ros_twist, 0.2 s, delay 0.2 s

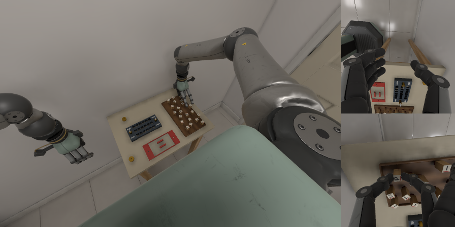R 585 -409 844, -5 0 -100, -100 0 5, 12, tips 0 -17 145, 23 101 131, 0 12 146, -23 101 131. L 471 199 949, 0 0 -100, 100 0 0, 52, tips 0 35 145, 23 -34 147, 0 -34 147, -23 -34 147. Base. Head -31 56. Camera 117 -38 1503, 48 -29 -83, -52 -85 0

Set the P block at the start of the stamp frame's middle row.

right_twist: {linear: {x: 0.002, y: 0.001, z: 0.089}, angular: {x: 0.00, y: 0.00, z: 0.00}}
right_gripper: {position: 0.000}
right_thumb: {thumb_x: 0.000, thumb_y: 0.010, thumb_z: -0.002}
right_index: {index_x: 0.000, index_y: -0.025, index_z: 0.016}
right_middle: {middle_x: 0.000, middle_y: 0.000, middle_z: 0.000}
right_ring: {ring_x: 0.000, ring_y: -0.025, ring_z: 0.016}
left_twist: {linear: {x: 0.000, y: 0.000, z: 0.000}, angular: {x: 0.00, y: 0.00, z: 0.00}}
left_gripper: {position: 0.051}
left_thumb: {thumb_x: 0.000, thumb_y: 0.000, thumb_z: 0.000}
left_index: {index_x: 0.000, index_y: 0.000, index_z: 0.000}
left_middle: {middle_x: 0.000, middle_y: 0.000, middle_z: 0.000}
left_ring: {ring_x: 0.000, ring_y: 0.000, ring_z: 0.000}
cmd_vel: {linear: {x: 0.000, y: 0.000}, angular: {z: 0.00}}
head: {pan: 0.00, tilt: 0.00}
